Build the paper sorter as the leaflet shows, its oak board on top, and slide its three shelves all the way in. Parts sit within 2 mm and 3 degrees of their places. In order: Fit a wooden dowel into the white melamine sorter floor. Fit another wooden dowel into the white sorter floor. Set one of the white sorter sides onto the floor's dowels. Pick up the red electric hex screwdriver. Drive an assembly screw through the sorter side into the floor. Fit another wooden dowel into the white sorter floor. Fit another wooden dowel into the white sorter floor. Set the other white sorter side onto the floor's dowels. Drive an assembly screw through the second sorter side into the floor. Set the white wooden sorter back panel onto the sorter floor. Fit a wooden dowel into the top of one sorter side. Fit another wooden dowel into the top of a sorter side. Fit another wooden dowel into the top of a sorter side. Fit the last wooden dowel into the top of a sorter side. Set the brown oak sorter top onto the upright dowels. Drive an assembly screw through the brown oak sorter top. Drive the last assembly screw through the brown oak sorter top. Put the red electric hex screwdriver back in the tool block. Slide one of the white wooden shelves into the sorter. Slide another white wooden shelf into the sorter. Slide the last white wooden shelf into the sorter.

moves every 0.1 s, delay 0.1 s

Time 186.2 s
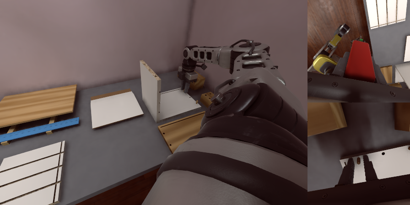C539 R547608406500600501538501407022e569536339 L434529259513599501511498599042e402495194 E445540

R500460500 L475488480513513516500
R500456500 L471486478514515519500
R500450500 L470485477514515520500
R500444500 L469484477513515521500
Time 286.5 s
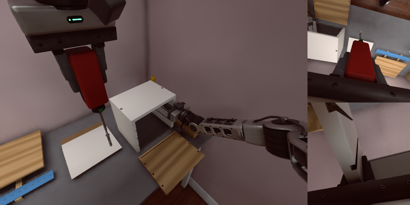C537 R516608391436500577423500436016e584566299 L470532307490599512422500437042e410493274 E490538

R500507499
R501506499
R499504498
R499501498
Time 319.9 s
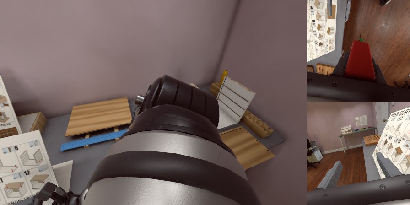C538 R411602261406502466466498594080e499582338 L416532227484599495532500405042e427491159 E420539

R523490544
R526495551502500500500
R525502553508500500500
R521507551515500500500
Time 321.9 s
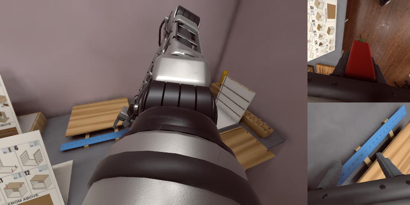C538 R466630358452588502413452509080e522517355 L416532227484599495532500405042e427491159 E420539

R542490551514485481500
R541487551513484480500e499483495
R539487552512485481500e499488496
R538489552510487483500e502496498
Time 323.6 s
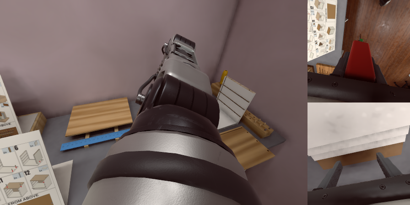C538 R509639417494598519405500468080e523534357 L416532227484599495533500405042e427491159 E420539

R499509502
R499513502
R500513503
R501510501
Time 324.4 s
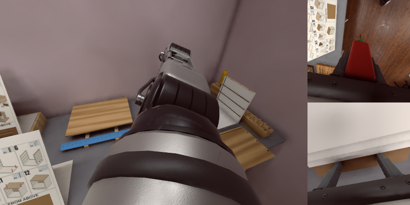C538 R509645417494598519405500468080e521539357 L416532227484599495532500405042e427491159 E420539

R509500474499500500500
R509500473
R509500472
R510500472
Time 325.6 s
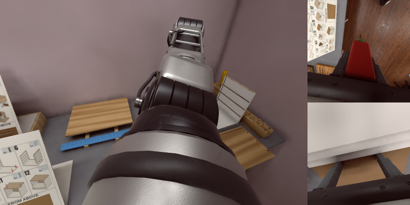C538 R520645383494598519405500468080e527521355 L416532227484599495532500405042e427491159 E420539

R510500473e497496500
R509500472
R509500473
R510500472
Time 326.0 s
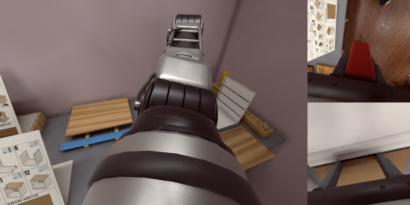C538 R524645371493598519405500469080e526519355 L416532227484599495532500405042e427491159 E420539

R510500473
R510501473
R509501472
R510500472
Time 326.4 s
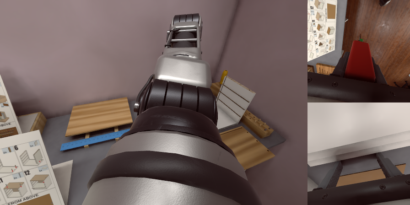C538 R528645360494598519405500468080e525520355 L416532227484599495532500405042e427491159 E420539

R509500473
R509501474
R508501476
R507500482
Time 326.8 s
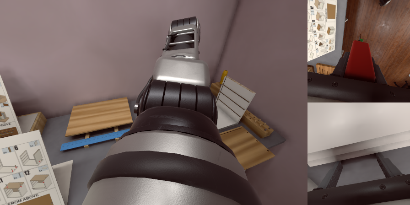C538 R532645348494598519405500468080e525522356 L416532227484599495532500405042e427491159 E420539

R505500488
R502500494
hold
hold
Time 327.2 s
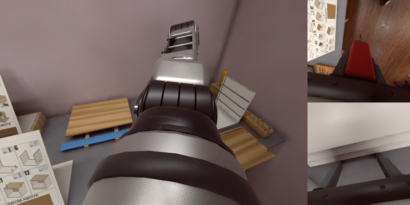C538 R534645342494598519405500468080e525524356 L416532227484599495532500405042e427491159 E420539

R500496500
R500490501
R499482503
R499476503
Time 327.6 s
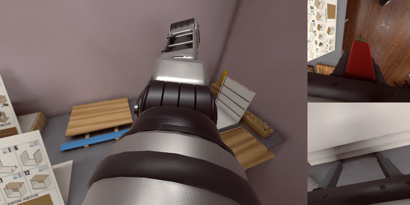C538 R534643342494598519405500468080e525522356 L416532227484599495532500405042e427491159 E420539

R499470502
R500466501
R500462501e503458484
R500463500
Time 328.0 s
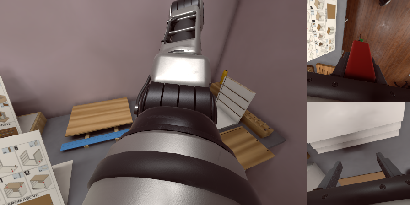C538 R533631343494598519405500468080e524508353 L416532227484599495532500405042e427491159 E420539

R500472500
R500483500
R500492500
hold
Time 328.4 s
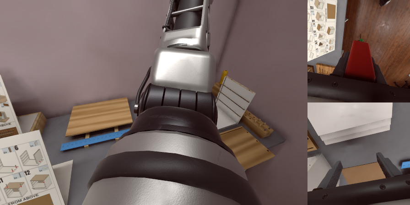C538 R533618343494598519405500468080e525494346 L416532227484599495532500405042e427491159 E420539

hold
hold
B500500496
B500500487
B500500473
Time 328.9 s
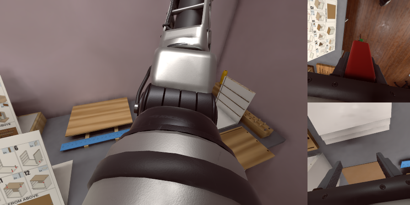C538 R533618343494598519405500468080e525494345 L416532227484599495532500405042e427491159 E420539

B500500458
L501499501 B500500446
R501500500 B500500437
R501500500 L500499501 B500500431
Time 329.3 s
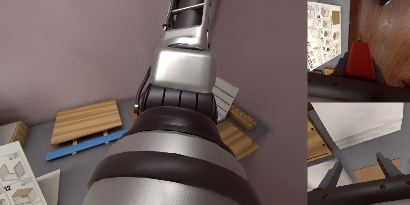C538 R533618343494598519405500468080e525494345 L416532227484599495532500405042e427491159 E420539

R501500500500501500500 L500499501 B500500427
B500500427
B500500430
B500500435
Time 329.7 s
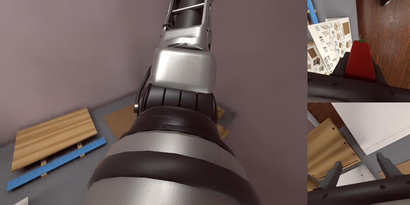C538 R534618343494598519405500469080e525494345 L416532228484599495532500405042e427491159 E420539

B500500443
B500500454
B500500468
R499500500 L500499499 B500500482
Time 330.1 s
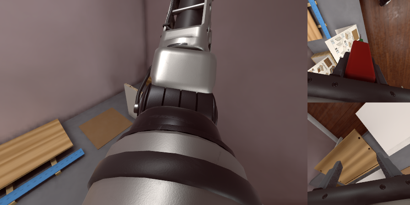C538 R534618343494598519405500469080e525494345 L416532228484599495533500405042e427491159 E420539

B498500491
R499500500500499500500 L500499498 B493500486
R501500500 L501499499 B486500471
L503498501 B479501454
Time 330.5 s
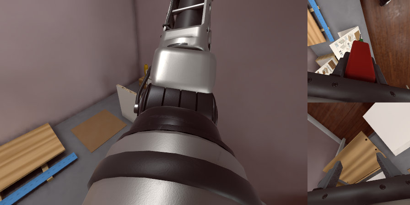C538 R534618343494598519405500469080e526494345 L416532227484599495533500405042e427491159 E420539

B474501441
R501500500 L501498501 B470502434
R501500500500501500500 B469502431
B470502433
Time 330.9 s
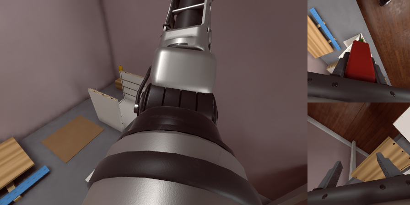C538 R534618343494598519405500468080e526494345 L416532227484599495532500405042e427491159 E420539

B473502440
B478501451
B485501465
R499500500 L499500499 B493500482
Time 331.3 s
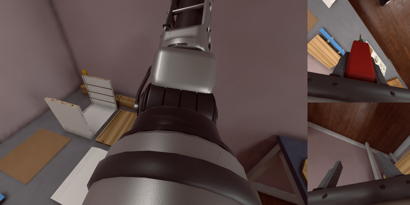C538 R534618343494598519405500469080e525494345 L416532227484599495533500405042e427491159 E420539

R497500500 B498500500
B501500518
R500500500500499500500 L500499499 B501500535
R500499500 B500500549
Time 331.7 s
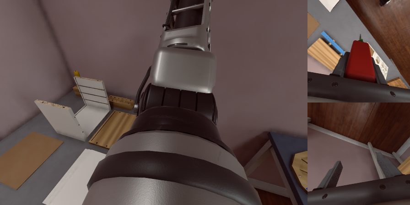C538 R533618343494598519405500469080e525494345 L416532227484599495533500405042e427491159 E420539

R499500500 B499500560
L500499499 B499500566
L500499499 B500500569
B500500566
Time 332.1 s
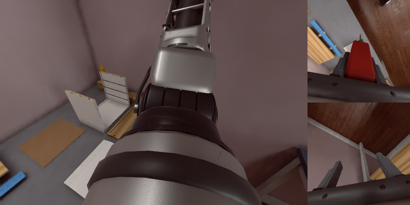C538 R533618343493598519405500468080e525494346 L416532227484599495533500405042e427491159 E420539

B500500560
B500500549
B500500535
L500499501 B500500518
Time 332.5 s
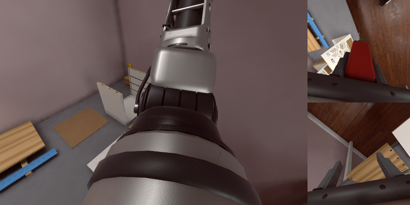C538 R533618343494598519405500468080e525494346 L416532227484599495532501405042e427491159 E420539

R501500500
L501499502
hold
L500499500
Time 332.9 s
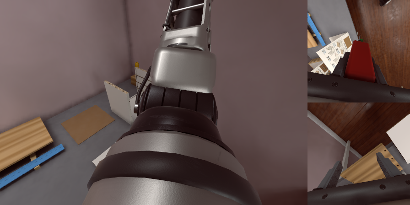C538 R533618343493598518405500468080e525494346 L416532227484599495532500405042e427491159 E420539

hold
hold
hold
R500500500500499500480
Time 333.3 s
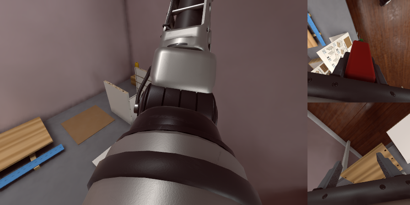C538 R533618343493598519405500468080e525494346 L416532227484599495532500405042e427491159 E420539

R500500500499497500500
R495502501498491501500
R489504502496485501500
R483506503495479501500
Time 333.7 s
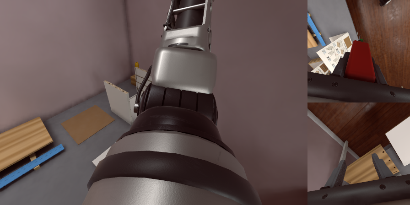C538 R532618344491598516409498460060e526494345 L416532227484599495532500405042e427491159 E420539

R479507503495475501500
R477508503495472500500
R477508503496471500500
R478508503497471500500
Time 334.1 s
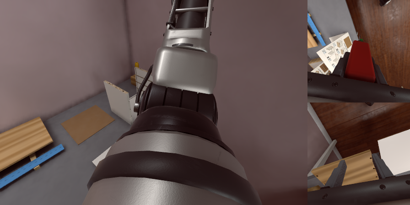C538 R523622345487599504430493428060e526495346 L416532227484599495532500405042e427491159 E420539

R479507504498471500500e519509499
R480507504498470499500e531512497
R480507504499470499500e526516499
R481508505500471499500e510516504
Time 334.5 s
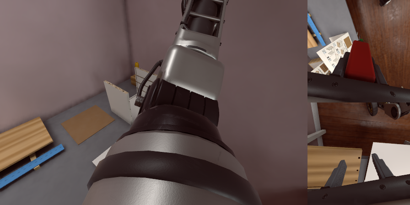C538 R513625347488599495468491406060e533499346 L416532227484599495532500405042e427491159 E420539

R480508505500471499500
R479508505501470499500
R480508506502470499500
R480509506502471499500
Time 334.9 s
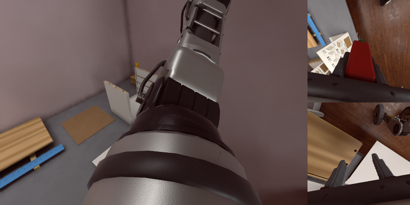C538 R505628349493599491512492401060e535506348 L416532227484599495532500405042e427491159 E420539

R479510506503471499500
R479511507504472499500
R481511507505472499500
R484512507505475499500
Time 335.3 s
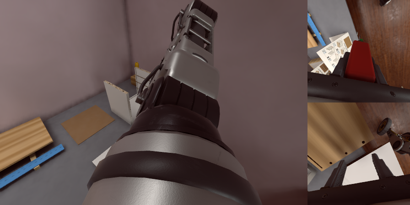C538 R496633352498600494553496415060e531513352 L416532227484599495532500405042e427491159 E420539

R488512505505480499500
R493509504504486500500
R497505502502492500500
R499503501501496500500
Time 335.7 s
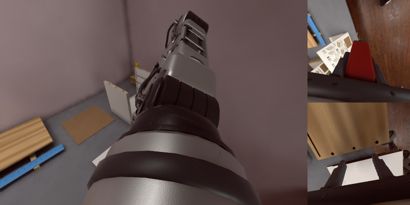C538 R492637354500600499574500433060e528520355 L416532227484599495532500405042e427491159 E420539

hold
hold
hold
R501504500
R501510499
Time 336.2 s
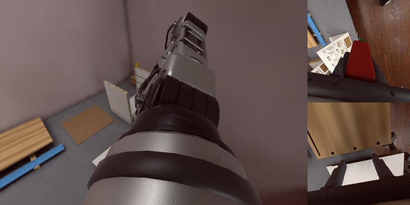C538 R491638354500600500575500434060e527520355 L416532227484599495532500405042e427491159 E420539

R500515499
R500517500
R500515500
R500511499
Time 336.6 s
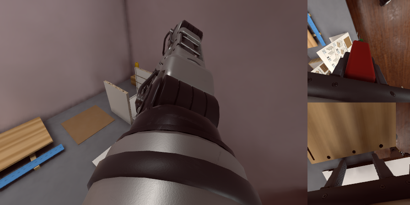C538 R492644354500600500575500434060e526525356 L416532227484599495532500405042e427491159 E420539

R497505496
R493501492
R487500485
R482500479
